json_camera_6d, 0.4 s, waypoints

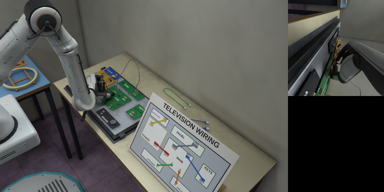R -202 -32 1400, 62 0 78, -65 -55 52, 9, tips 25 46 153, 25 90 154, 9 62 103, -14 58 91, -30 56 83. Base. Camera 967, 0 -74 -67
{"arm": {"position": [-0.202, -0.032, 1.400], "rotation": [-0.430, 0.836, 0.339, -0.653, -0.548, 0.523], "gripper": 0.009, "thumb": [0.025, 0.046, 0.153], "index": [0.025, 0.090, 0.154], "middle": [0.009, 0.062, 0.103], "ring": [-0.014, 0.058, 0.091], "little": [-0.030, 0.056, 0.083]}, "base": [0.000, 0.000, 0.000]}

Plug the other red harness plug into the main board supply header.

{"arm": {"position": [-0.228, -0.061, 1.358], "rotation": [-0.508, 0.829, 0.236, -0.656, -0.549, 0.518], "gripper": 0.020, "thumb": [0.024, 0.038, 0.155], "index": [0.024, 0.094, 0.157], "middle": [0.008, 0.062, 0.104], "ring": [-0.014, 0.058, 0.093], "little": [-0.030, 0.056, 0.084]}, "base": [0.000, 0.000, 0.000]}
